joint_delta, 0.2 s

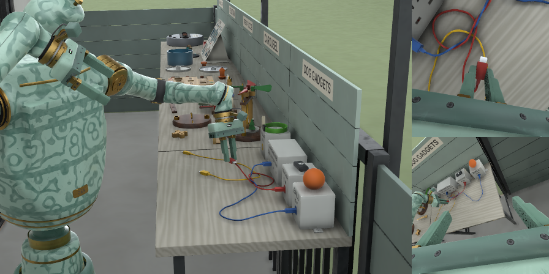R joints 100 52 -42 134 -114 98 30, 384 -116 441, 51 60 -61, 55 -78 -31, 110. L joints -18 66 26 115 104 -98 15, 376 465 79, 24 -14 -96, -47 -88 1, 17. Torso joints 326. Camera 1237 -1051 712, -51 81 -31, 85 53 -2

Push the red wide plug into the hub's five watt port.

L490498516486472506578483
